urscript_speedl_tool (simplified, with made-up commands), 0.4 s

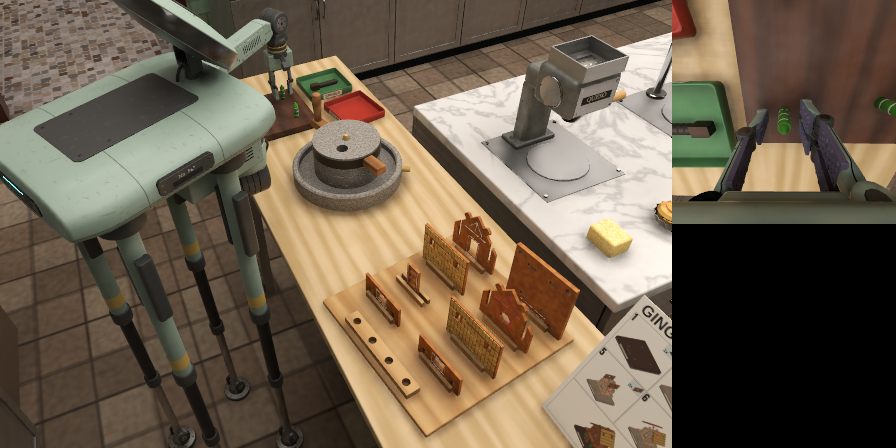R -228 989 1705, 0 100 1, -91 1 -41, 40. Base. Camera 1045, -3 69 72, 100 5 0

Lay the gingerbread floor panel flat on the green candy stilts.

speedl(in_tool([0.008, -0.007, -0.095, 0.00, 0.00, 0.00]), a=5)
rq_move(171)
set_base([0.000, 0.000, 0.000])
